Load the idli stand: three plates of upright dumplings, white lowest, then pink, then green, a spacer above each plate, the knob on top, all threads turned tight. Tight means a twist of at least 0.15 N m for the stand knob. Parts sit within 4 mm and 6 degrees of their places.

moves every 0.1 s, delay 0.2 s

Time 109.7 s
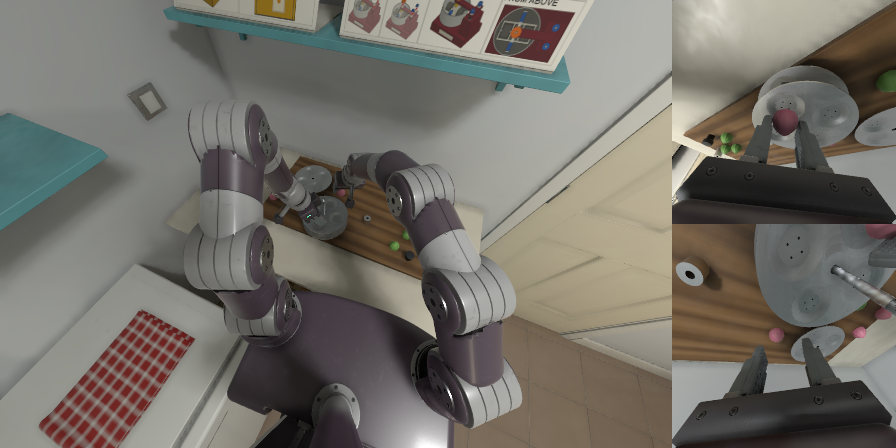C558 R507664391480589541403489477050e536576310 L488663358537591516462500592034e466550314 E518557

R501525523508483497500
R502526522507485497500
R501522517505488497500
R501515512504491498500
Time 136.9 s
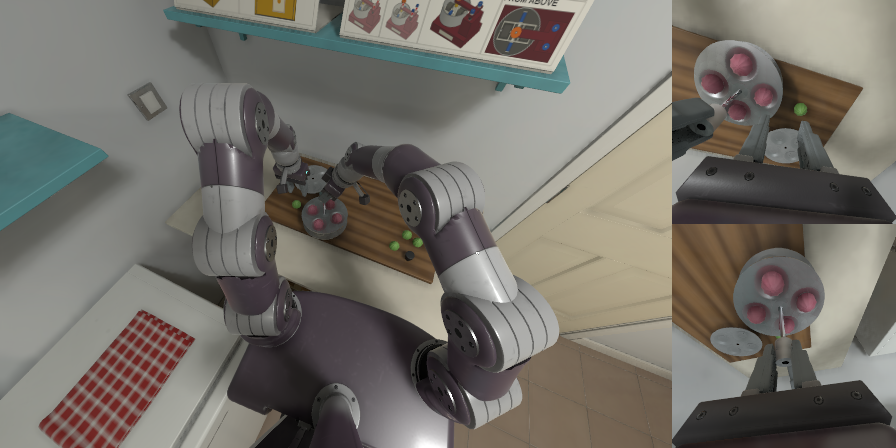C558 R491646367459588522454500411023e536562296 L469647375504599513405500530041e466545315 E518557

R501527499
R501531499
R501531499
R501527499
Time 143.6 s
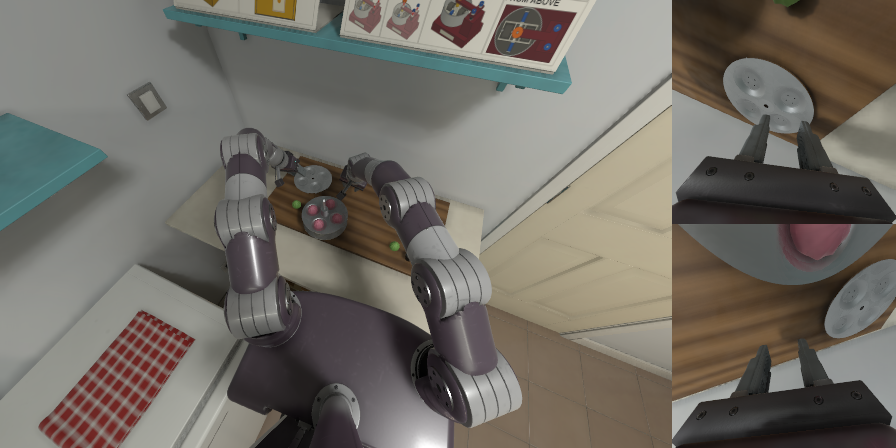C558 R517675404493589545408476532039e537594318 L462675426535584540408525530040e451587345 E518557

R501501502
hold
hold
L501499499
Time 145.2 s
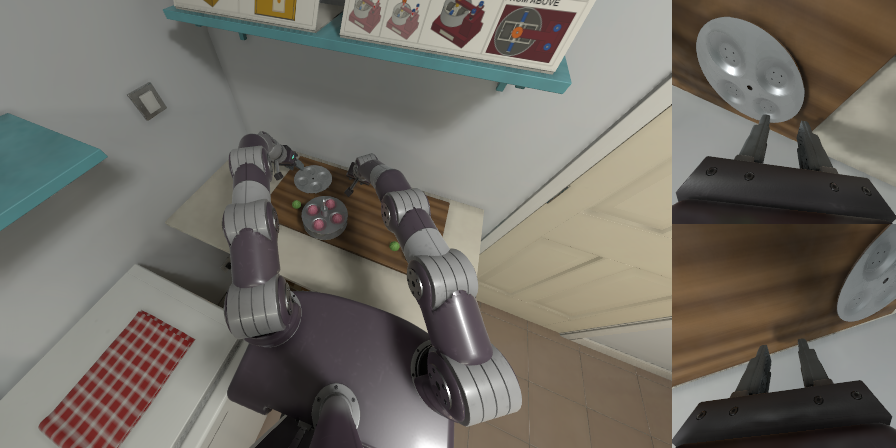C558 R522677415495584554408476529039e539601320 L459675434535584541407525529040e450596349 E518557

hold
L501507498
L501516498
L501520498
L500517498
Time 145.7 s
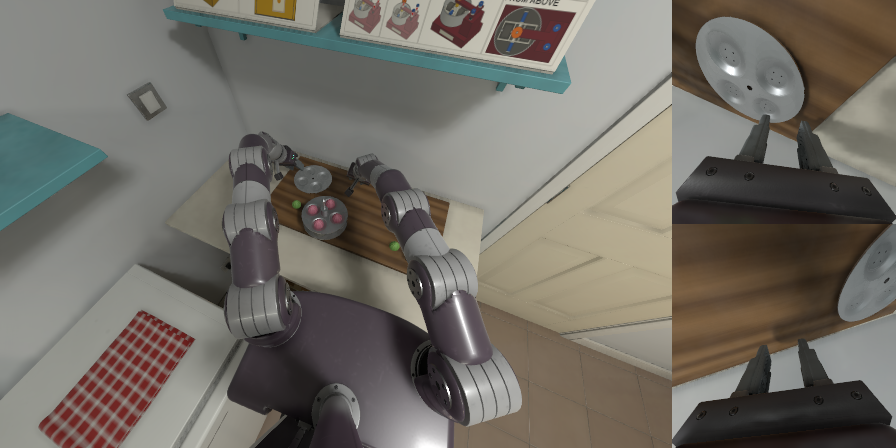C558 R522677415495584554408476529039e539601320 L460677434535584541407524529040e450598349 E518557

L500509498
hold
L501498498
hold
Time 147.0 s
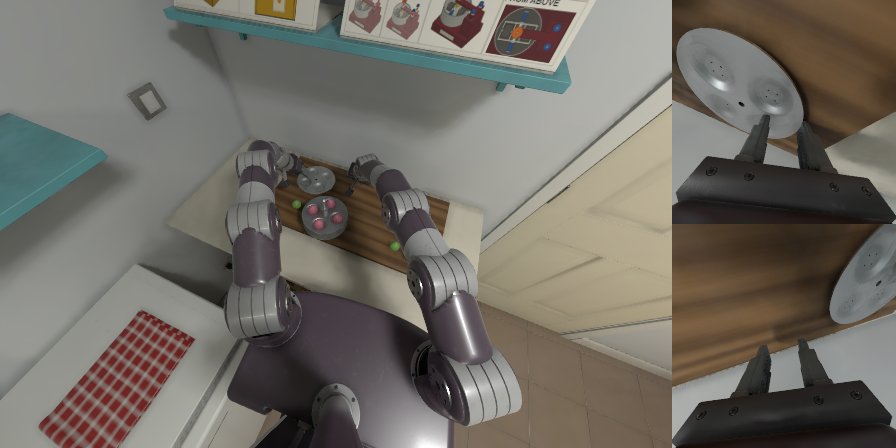C558 R523677415495584554408476529039e539601320 L467683432535584541407524529040e455597349 E518557

L530498489
L529499489
L529498490
L527498491
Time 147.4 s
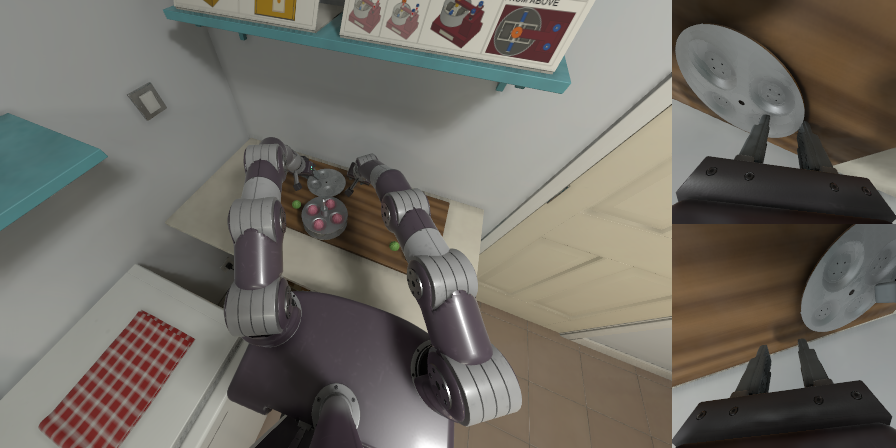C558 R522677415495584554408476529039e539601320 L480683428535584542407524529040e462592348 E518557

L521499492
hold
L500499498
hold
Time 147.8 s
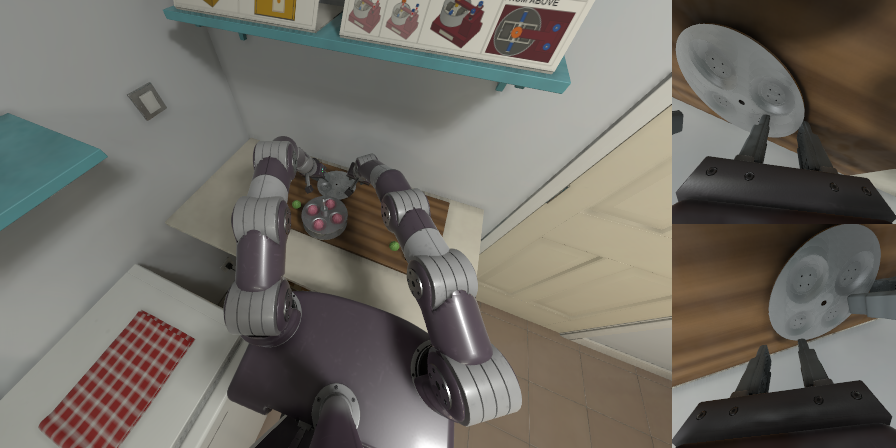C558 R522677415495584554408476529039e539601320 L489683425535584541407524529040e467590347 E518557

hold
hold
hold
R498505495498499500500 L498500498
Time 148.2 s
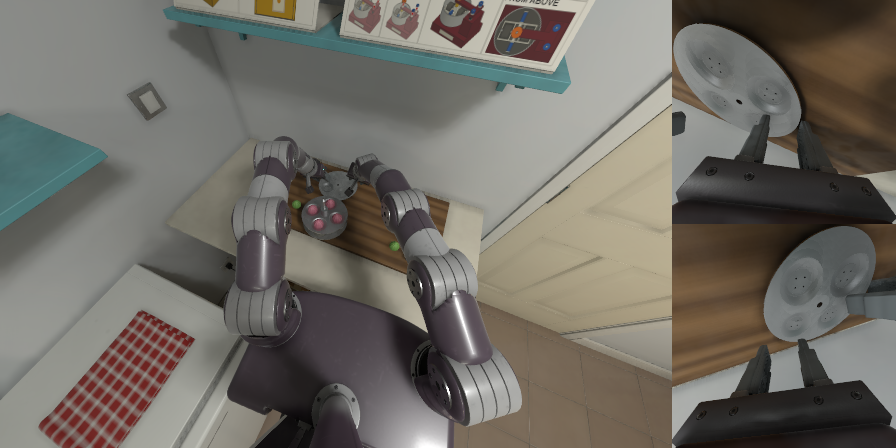C558 R522677415495584554408476529039e539601320 L488683425535584541407525529040e466591347 E518557

R495512492496499501500 L495501498
R495516493497499501500 L496500498
R498516495498499501500
R500515497
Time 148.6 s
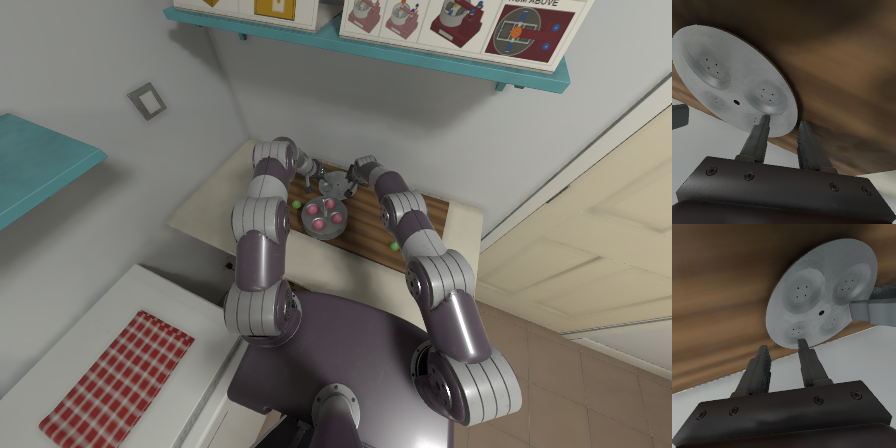C558 R521681413494586551407476529039e538605321 L487683425535584541407525529040e465591347 E518557

R501512498
R501507498
L500499498
hold
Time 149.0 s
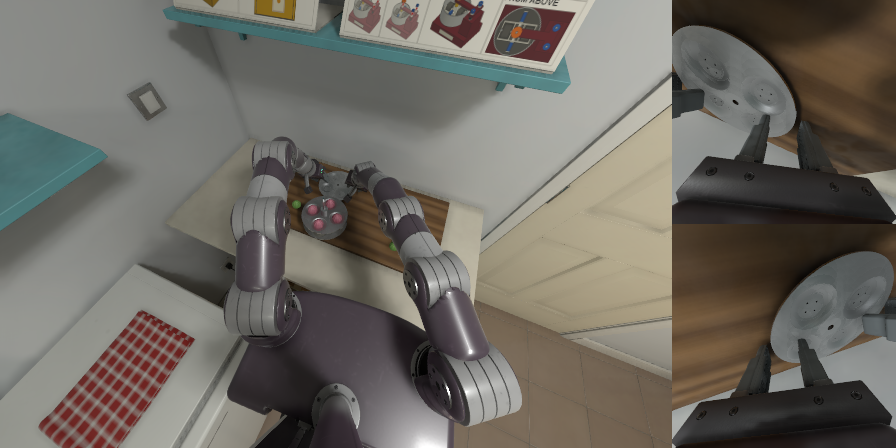C558 R521686413493586550407476529039e538609321 L487683425535584541407525529040e465591347 E518557

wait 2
R499501499 L503499498
R497500500 L505499498
R495500500 L506499497
R494499501 L506499497
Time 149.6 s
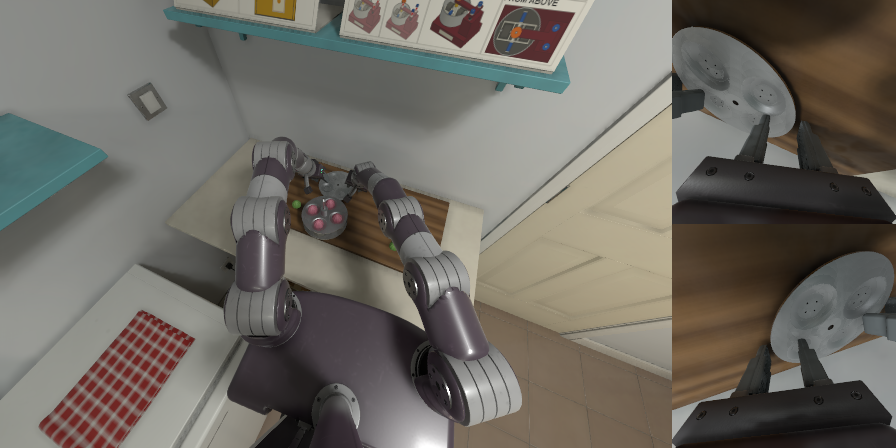C558 R520686413493587550407476529040e538610321 L487683425535584541407524529040e466591347 E518557

R495499500 L506498497
R497498500 L506498498
R498498499
R498496499 L504497498
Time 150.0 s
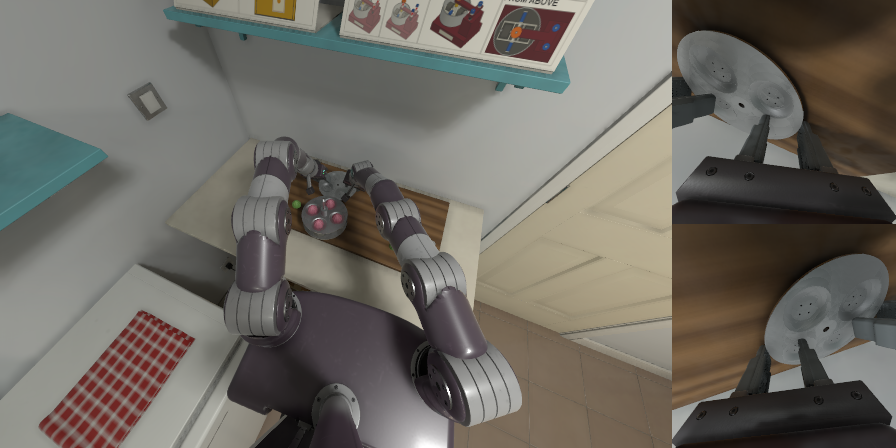C558 R519686414494587549407477529040e537611321 L489683424535584541407524528041e467590347 E518557

R498487499501500501500 L503487498500501499500
R498475498501501501500 L503475498
R497465496501502501500 L503467496500502499500
R496461493501502501500 L502462494500503499500
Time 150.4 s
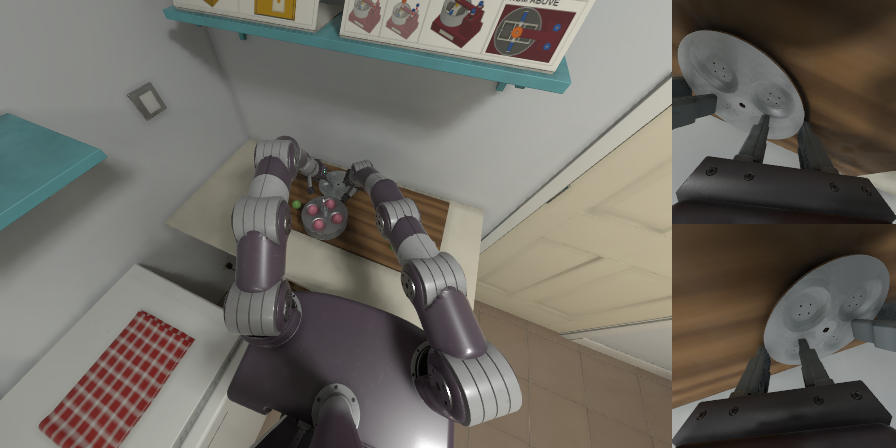C558 R519684413494587550407477530041e537607320 L489680424535584541407524529041e467587345 E518557

R495459487501503501500 L501461490500504499500
R494458481500505501500 L501459486500506499500
R492457475500507501500 L500459482500508499500
R491458471500508501500 L499458479499509499500
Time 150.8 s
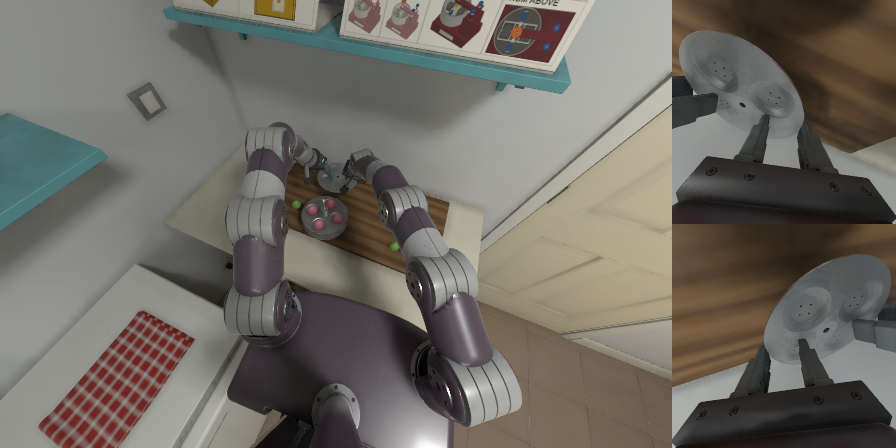C558 R518669410496586550409477533040e536590317 L489666422536584540409524533041e466575341 E518557

R490458470500508501500 L499459477499509499500
R490460470500508501500 L499460476499508499500
R490460469500508501500 L499462475499509499500
R489464467500508501500 L498465473499509499500
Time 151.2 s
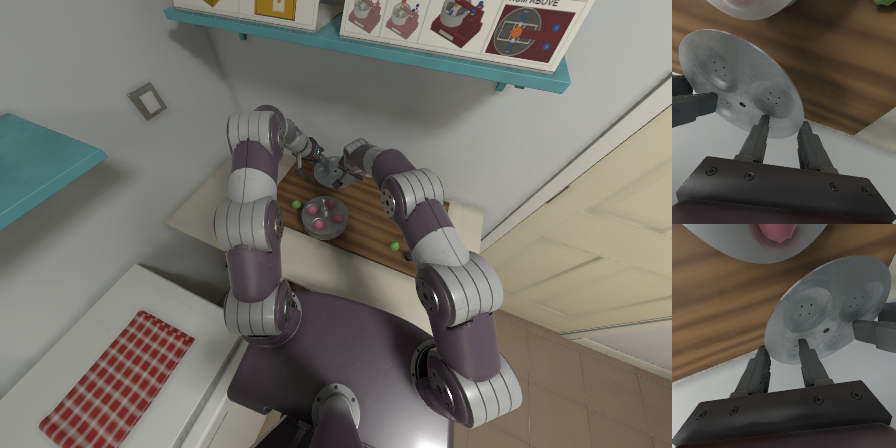C558 R515653399502586550413477544041e533572307 L487649414541584536413523543041e464562333 E518557

R488475461501507501500 L496476466499508499500
R487488456501506501500 L495488459499506499500
R486498454500505501500e497489484 L494498455499505499500e495480479
R486502454500504501500e495484475 L493502455499505499500e497489489
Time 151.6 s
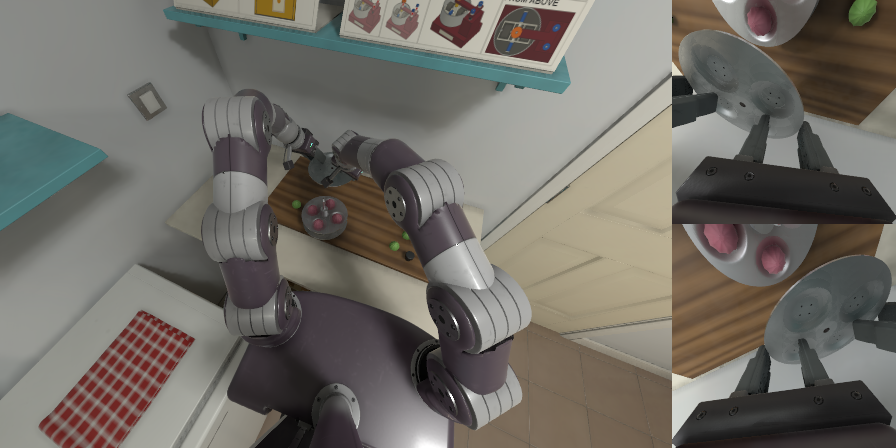C558 R511641384508586550418477553040e532560295 L485638402544584531418524553041e462553323 E518557

R487503458501503501500 L494505458499504499500
R488505463500502502500 L495506462499503499500
R491505471500502502500 L497506469499503499500
R493505479 L499506478
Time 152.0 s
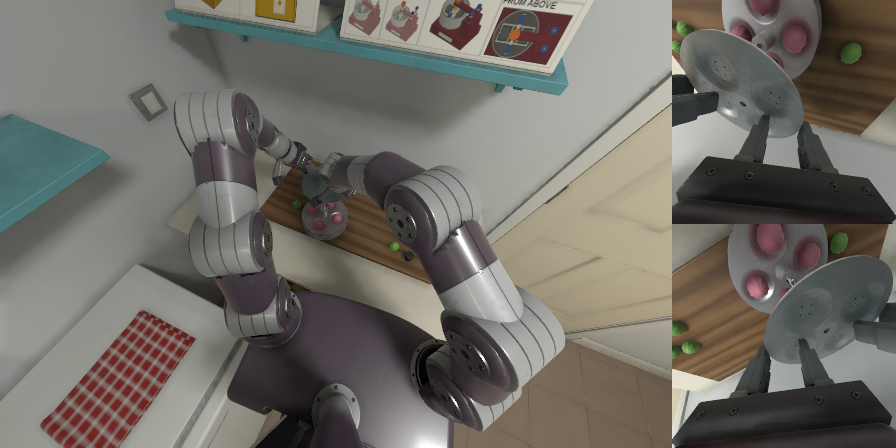C558 R506643366511586549422477558041e530556286 L481640386546584529421523557041e460547315 E518557

R495503489 L501505487
hold
R498498500501500501500
L503499497499501499500
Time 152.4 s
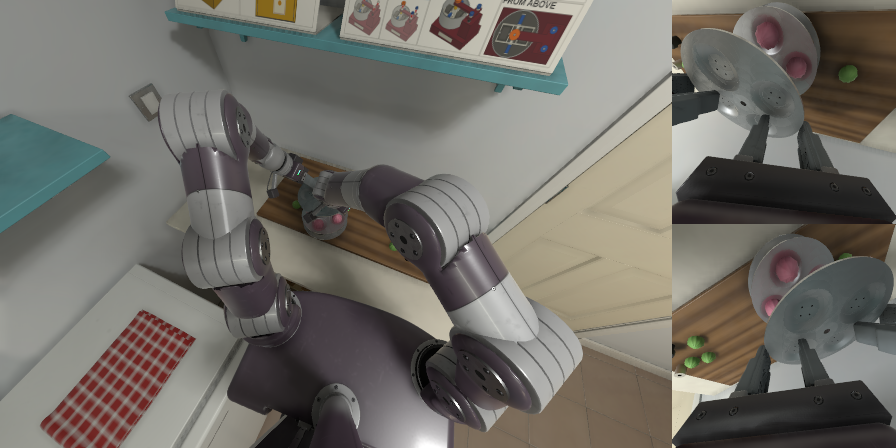C558 R504646359511587549423477559041e529555284 L480642379546584528422523558041e459546313 E518557

hold
hold
hold
hold
R498496501501499500500 L503499497499500498500
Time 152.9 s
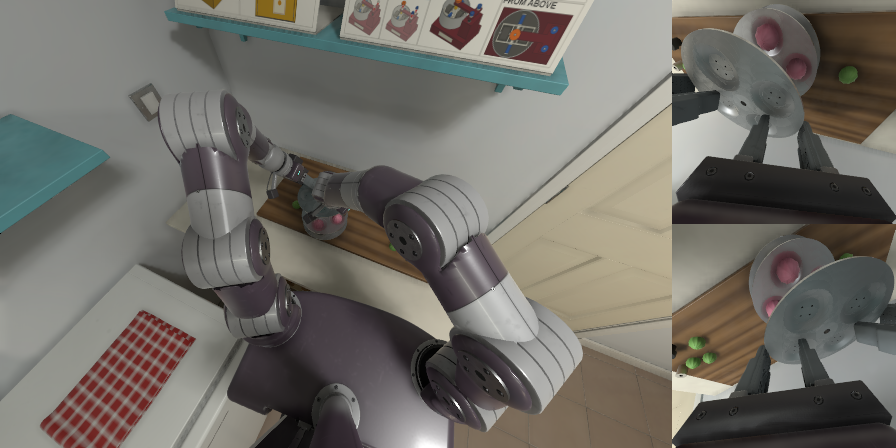C558 R504646359512587549423477560041e529555283 L480642379547584528423524559041e459547313 E518557

R498495501501499498500 L502499497500500497500
R497494500501500498500 L502499496500501496500
R497495500501500498500 L502500496499501496500
hold
hold
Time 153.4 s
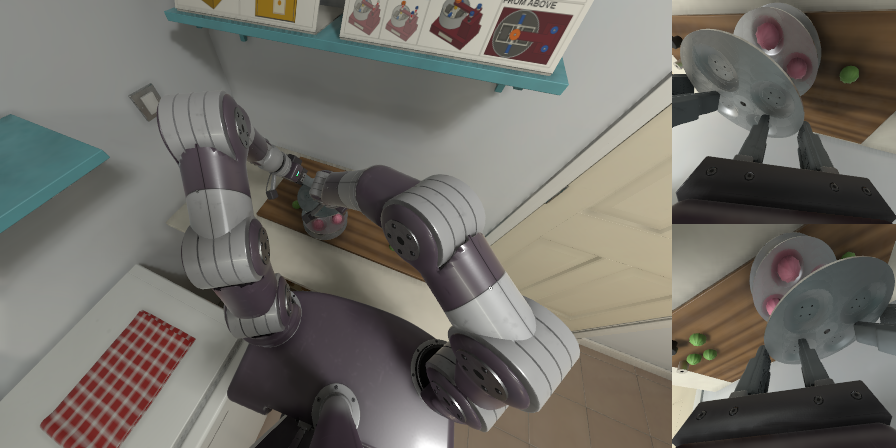C558 R504645359515586548422480560041e528556283 L479642379549582528424526559041e458547313 E518557

hold
hold
hold
hold
hold
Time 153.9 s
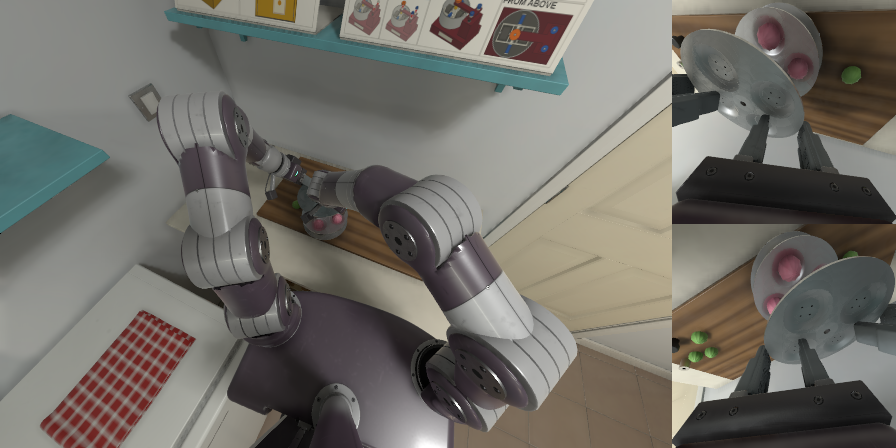C558 R504645359516586548422481560041e528556284 L479642379550582528424527559041e458547314 E518557

R499498500 L504500497
R499499500 L504501496
L503501496
R498498501
R498498501
hold
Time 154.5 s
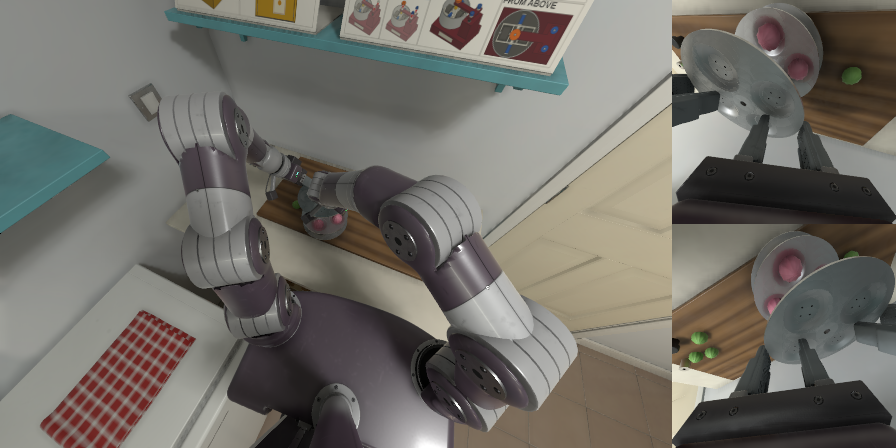C558 R504645359516586548422481560041e528556284 L479643379550582528424527559041e458547314 E518557

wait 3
R499500500 L504502497
R499502501 L504504497
R498504501 L503506497
R498503501 L503505497
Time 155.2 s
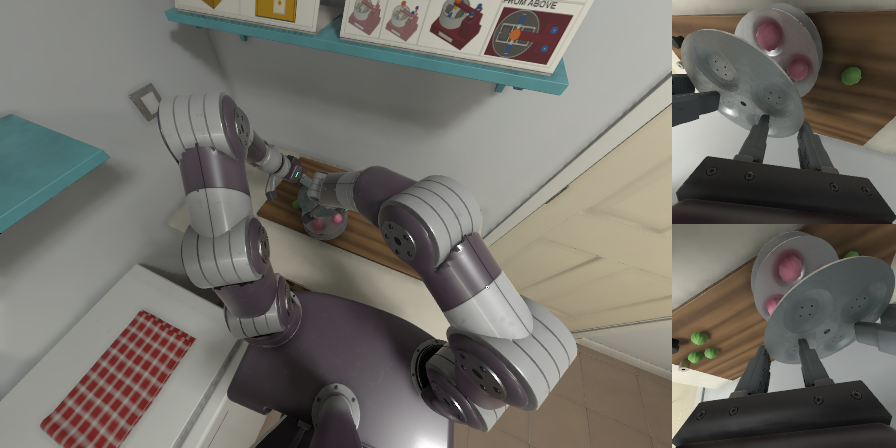C558 R504646359516586548422481560041e528556284 L480643379550582528424527559041e458548315 E518557

R498501500
L503500496
hold
R498497501
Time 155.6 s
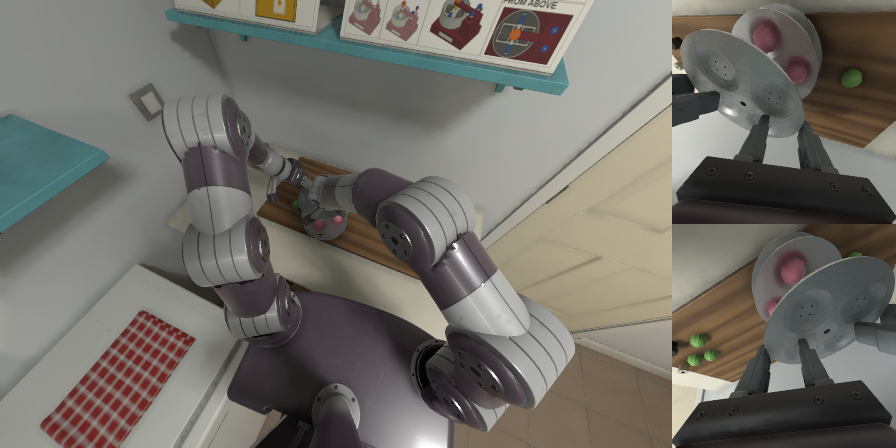C558 R504648359516586548422481560041e527557284 L480645379550582528424527559041e458549315 E518557

hold
hold
R498504500502501501500 L504506498500503499500
R497510499502504501500 L505512498500505499500
R496510498501507501500 L506512499499507499500
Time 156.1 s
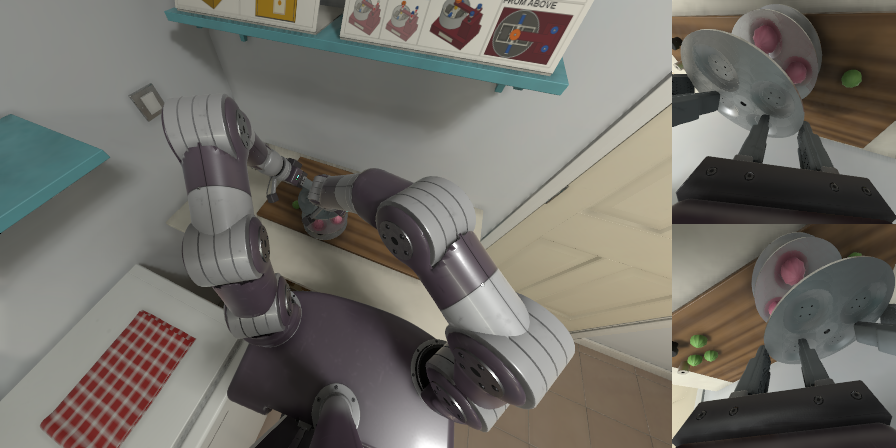C558 R504648359516586548422481560041e527558285 L479646379550582528424526559041e458549316 E518557

R495507497501508502500 L507509500499509499500
R495506497501509502500 L507508500499511499500
R495506496501510501500 L508507499499511498500
R495505497502510501500 L507507499499510499500
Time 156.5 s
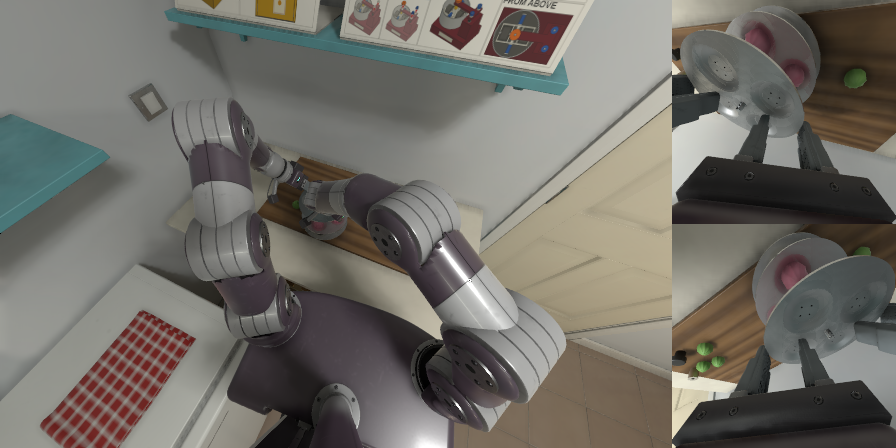C558 R503653357521586547429481568041e524561286 L481651380553582522431526567041e457554321 E518557

R494506497502509502500 L507507499499510499500
R494505497501509502500 L507507499499510499500
R495505498501508501500 L507508498499509499500
R496507499501506501500 L506509497500507499500
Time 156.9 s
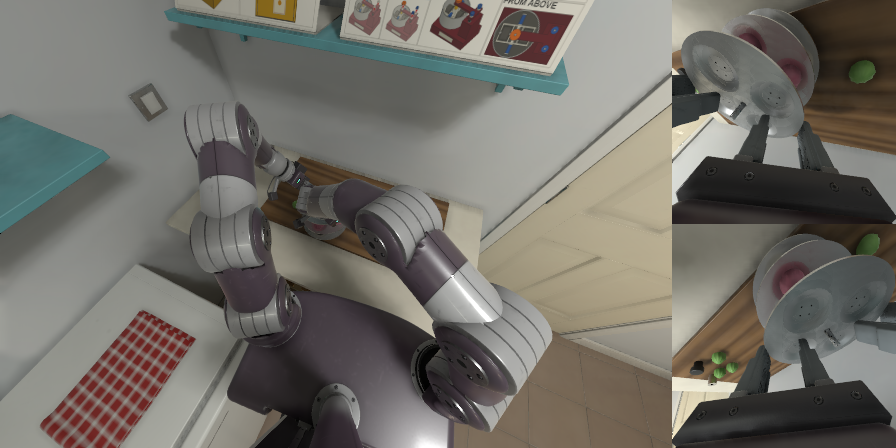C558 R502657356528586543440480577041e520565287 L483654381555582514441527576041e457558326 E518557

R497509500 L505511496
R498505501 L504507496499502499500
hold
R498498501502500501500
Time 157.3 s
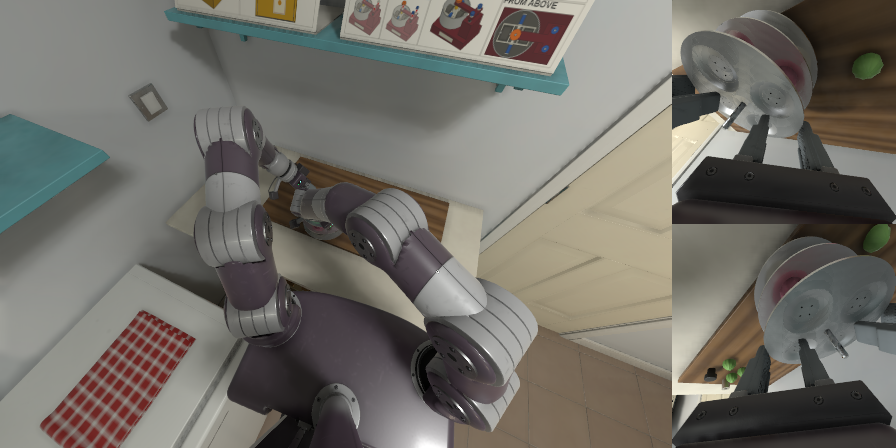C558 R501661355531586541446481582041e518568289 L484658382556582511447526581041e457561329 E518557

hold
hold
hold
R501496499 L500499499
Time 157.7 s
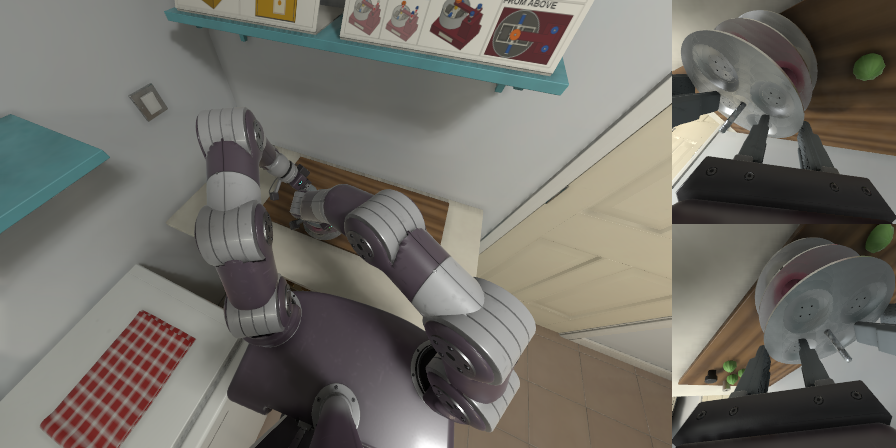C558 R501661355531586541446481582041e518568289 L484658382556582510447526581041e457561329 E518557

R503495496 L498497502
R504494493 L497494505
R505494492 L497493505
R503495495 L498495502
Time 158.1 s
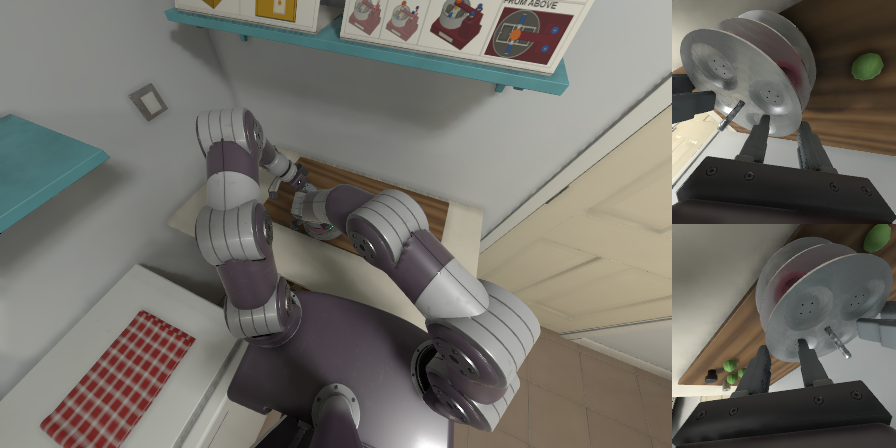C558 R502660353531585542446479581039e519566287 L483657383557582509448527581040e457561330 E518557

hold
hold
R501499499
hold
hold
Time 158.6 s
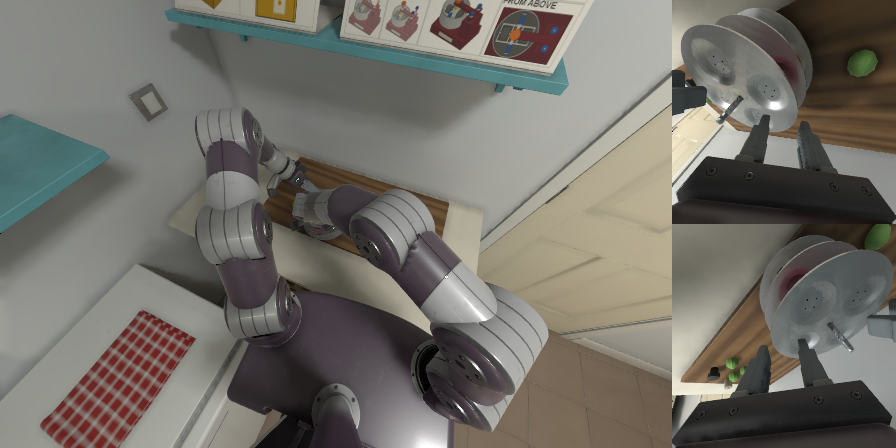C558 R502659353530585542446479581039e520565286 L482656384557582509448528581040e456561330 E518557

R504488498500500500511 L501492499
R509479496499500500500 L501486499
R525479493497500500500 L501484499
R541487490495500499500 L501486498
R549501489494501498500 L501490499
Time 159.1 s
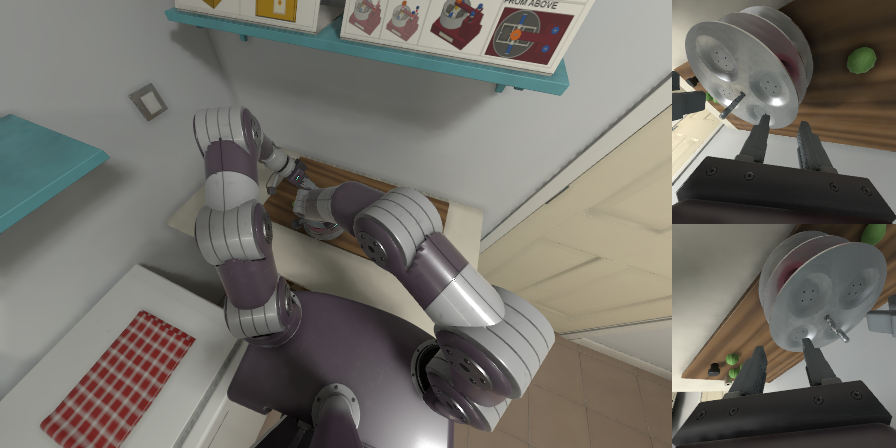C558 R505653352530586541446480581050e524560284 L483653384557582509448528581040e457559328 E518557

R550514489494501498500
R547525489494500498500
R544530489494500499500 L500500499
R543533489495501499500
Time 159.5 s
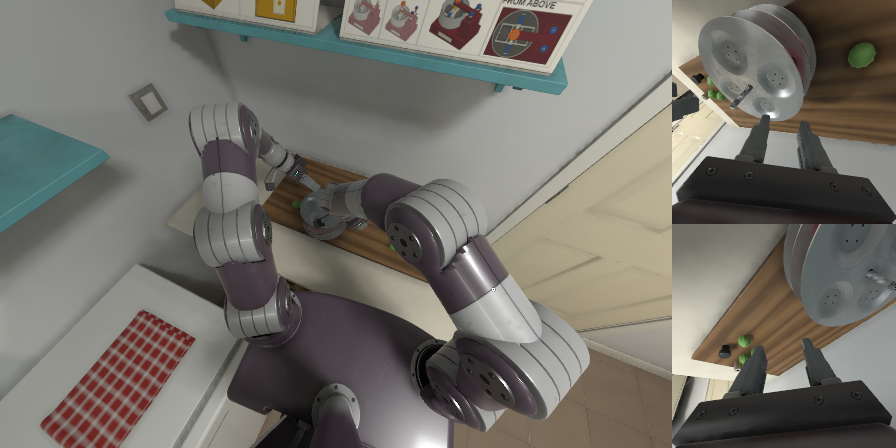C558 R524655348532589534446488583050e532558284 L482650385557582509448528581040e456558328 E518557

R543532490495501499500
R542531490495500498500
R539529491496500498500
R531523492497500499500
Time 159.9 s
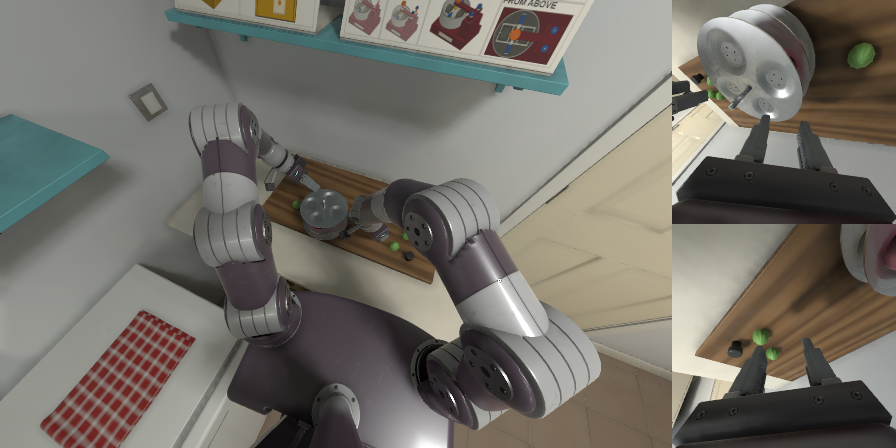C558 R542669344533591526446495584050e539563289 L482650384557582509448528581040e456558327 E518557

R521516494498500499500
R511508496
R504502498
hold
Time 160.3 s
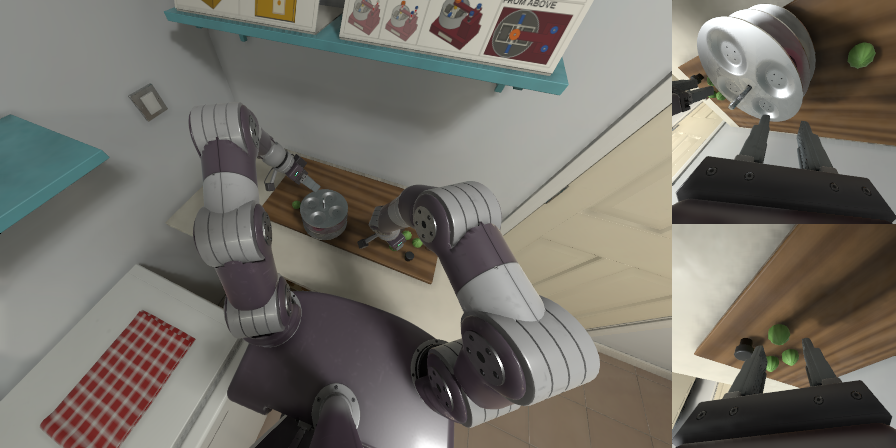C558 R553679341534591522446500584050e543567292 L482650384557582509448528581040e456558327 E518557

hold
hold
R506507502500501500489
R510516504
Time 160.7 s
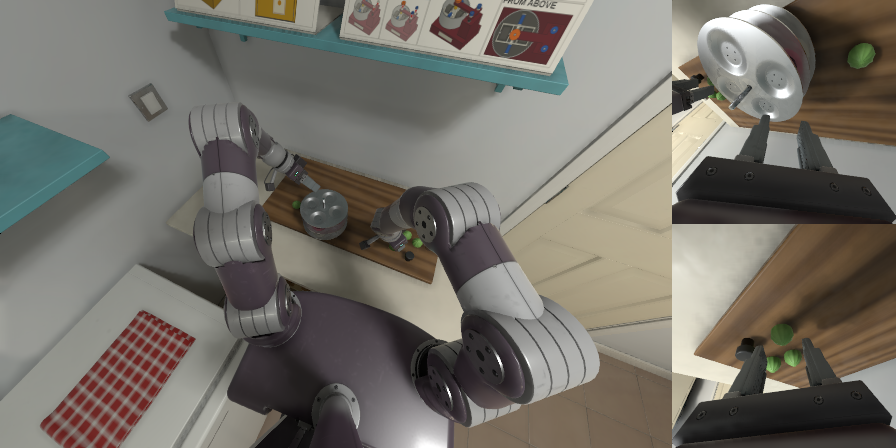C558 R554679341535591522446500584050e543567292 L482650384557582509448528581040e456558327 E518557

R510520504
R507518503
R504511500
hold
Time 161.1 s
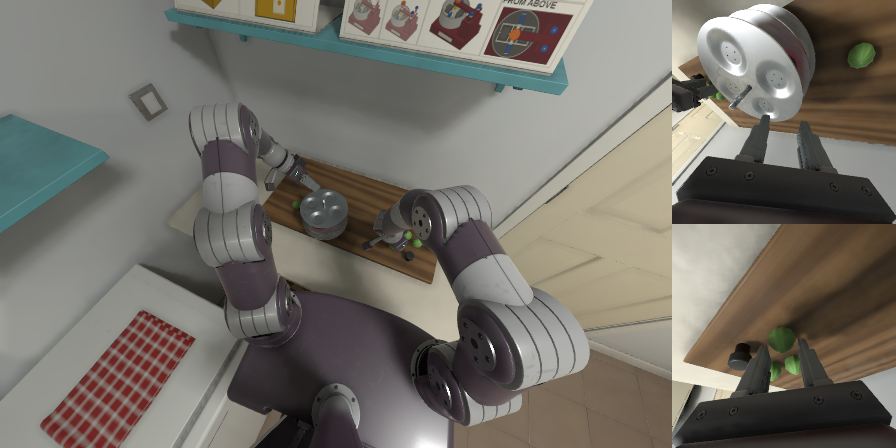C558 R557686343535591522447500585039e544573296 L482650384557582509448528581040e456558327 E518557

hold
hold
hold
R501500499500499500497
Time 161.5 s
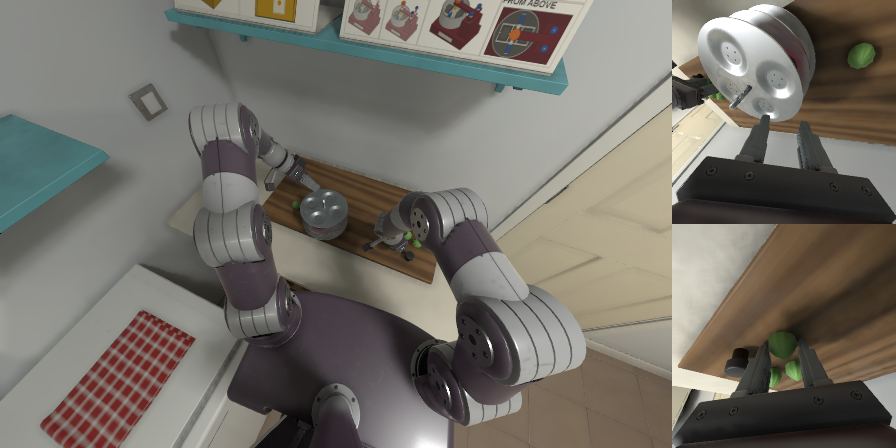C558 R557687343535591522447500585039e544574297 L482650384557582509448528581040e456558327 E518557

R501500499500500500496
Re500498504 Le500501500
R500499499
hold
hold
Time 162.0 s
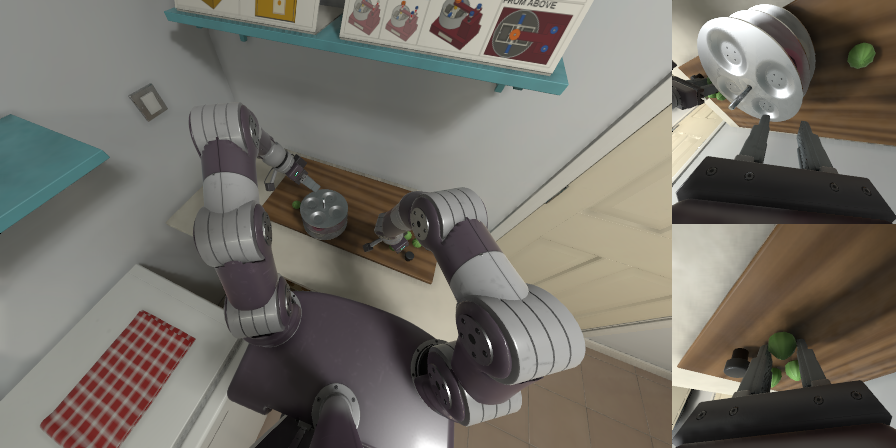C558 R557687343535591522447500585036e544574297 L482650384557582509448528581040e456558327 E518557

R501499499500499500497
R501499499500499500496
hold
hold
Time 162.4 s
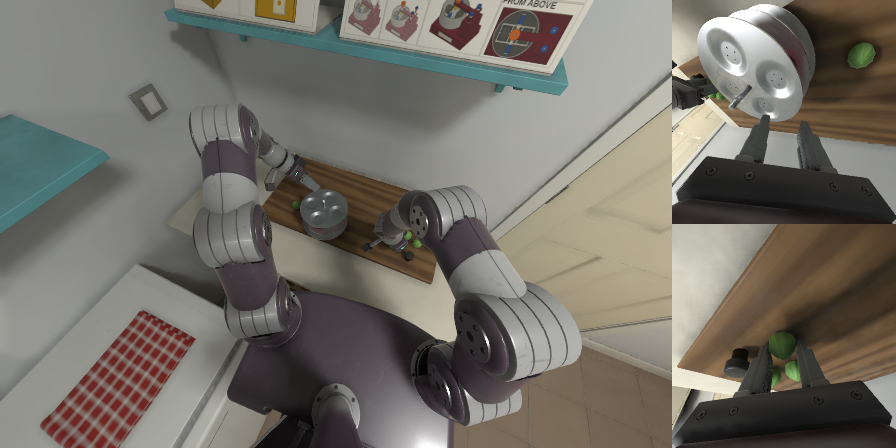C558 R557687343535591522446500584034e544574297 L482650384557582509448528581040e456558327 E518557

hold
R500487499
R497474499
R486464502500496501500
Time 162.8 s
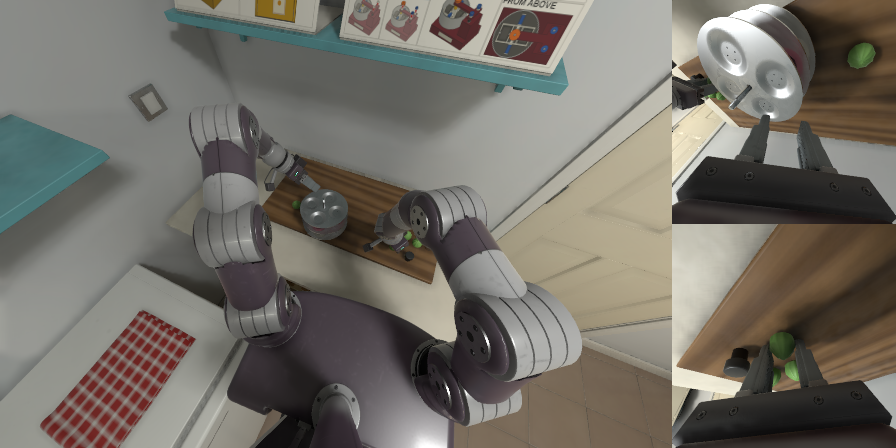C558 R557686343535591522446500584033e544572297 L482650384557582509448528581040e456558327 E518557

R473461504500492500500
R461464507500489500500
R454468508500487500500
R451471509500486500500
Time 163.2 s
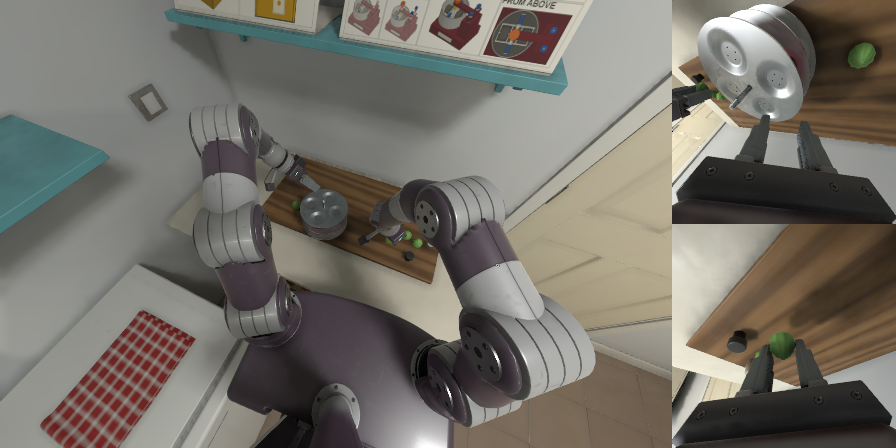C558 R547671346532591526438500578032e540562291 L482650384557582509448528581040e456558327 E518557

R451471509500486500500
R451470510499486500500
R450471510499486501500
R449473509500486501500
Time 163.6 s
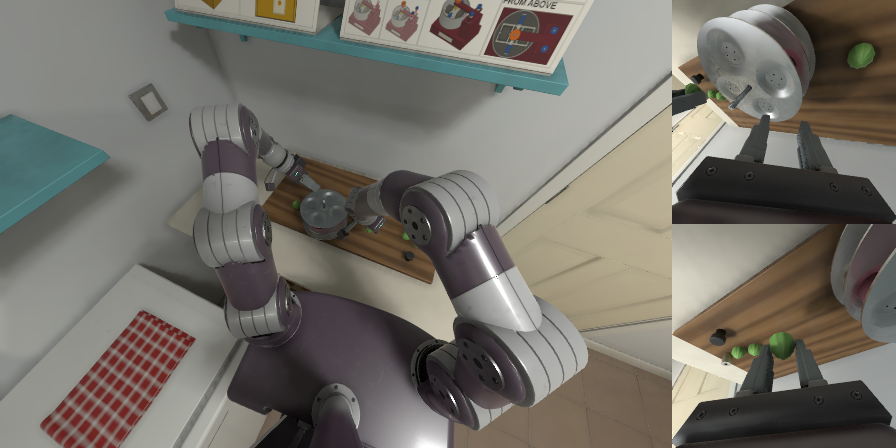C558 R527659350527591531424500565032e533557287 L482650384557582509448528581040e456558327 E518557

R448476509500485500500
R446484510500484500500
R445494510500484501500
R450502509500486501500
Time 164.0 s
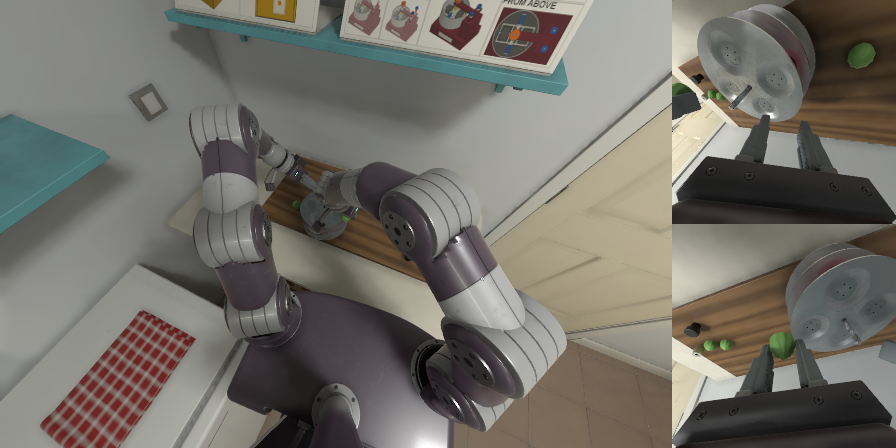C558 R505649354520591536412501547032e526557287 L482650384557582509448528581040e456558327 E518557

R458508508501488501500
R473514505501492501500
R488517502501496501500
R497511500
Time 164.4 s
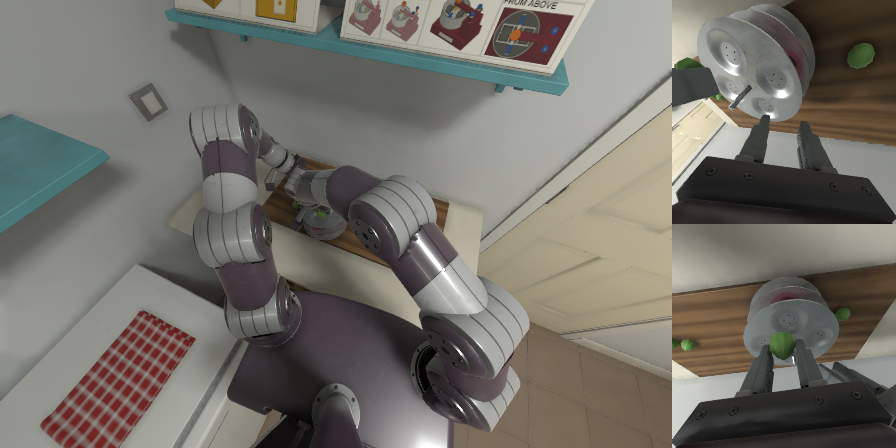C558 R488653358513591539405501532032e518563289 L483650384557582509448528581040e457558327 E518557

R500504499500499500500
hold
hold
hold
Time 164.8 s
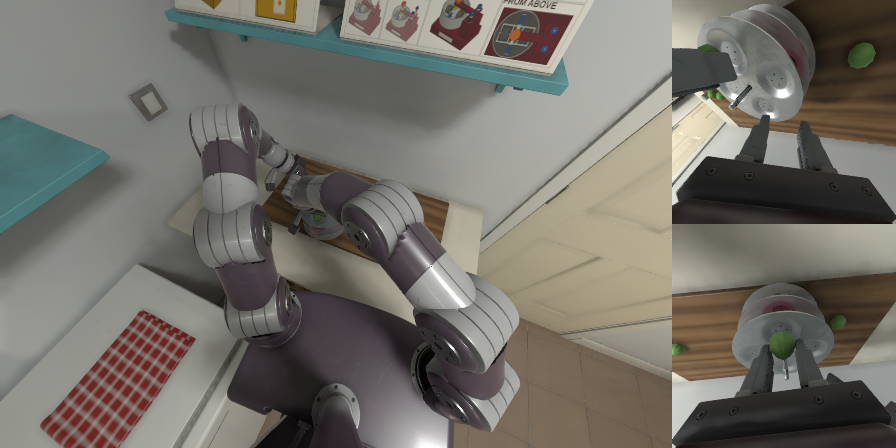C558 R487656358513591539405501530032e517565291 L482650384557582509448528581040e457558327 E518557

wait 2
R501503498
R500508497
R500510498
R500509499
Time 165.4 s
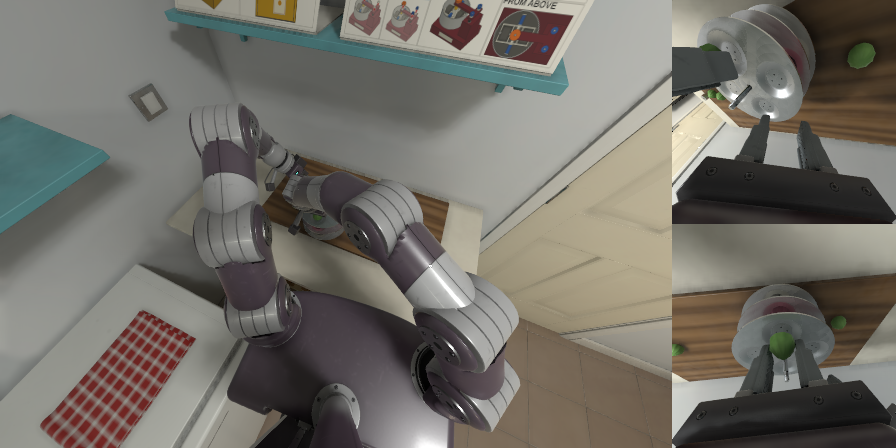C558 R487658358513591539405501530032e516566291 L482650384557582509448528581040e457558327 E518557

R501505499
hold
hold
hold
